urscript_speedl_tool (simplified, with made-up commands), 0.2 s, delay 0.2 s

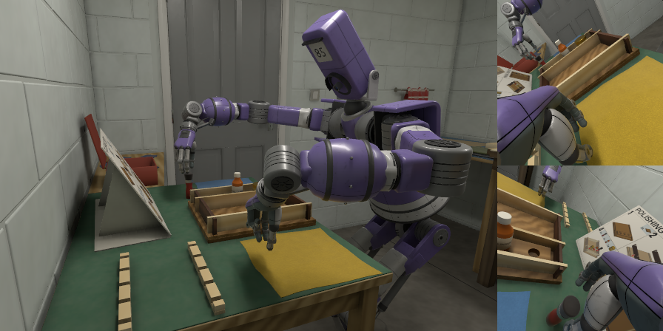R -222 274 1107, 0 100 0, -15 0 -99, 57, tips 15 11 125, 24 82 126, 6 82 126, -10 40 66. L 43 334 652, 0 100 0, 33 0 -94, 28, tips 15 -25 124, 23 -68 126, 6 -68 125, -10 -40 66. Base. Camera 395, 0 23 97, 100 -1 0

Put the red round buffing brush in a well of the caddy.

right: speedl(in_tool([-0.004, -0.001, 0.089, 0.00, 0.00, 0.00]), a=5)
right: rq_move(138)
right: set_thumb([0.000, 0.006, 0.000])
right: set_index([0.000, -0.014, 0.000])
right: set_middle([0.000, -0.016, 0.000])
right: set_ring([0.000, 0.000, 0.000])
left: speedl(in_tool([0.000, 0.000, 0.000, 0.00, 0.00, 0.00]), a=5)
left: rq_move(179)
left: set_thumb([0.000, 0.000, 0.000])
left: set_index([0.000, 0.000, 0.000])
left: set_middle([0.000, 0.000, 0.000])
left: set_ring([0.000, 0.000, 0.000])
set_base([0.000, 0.000, 0.00])
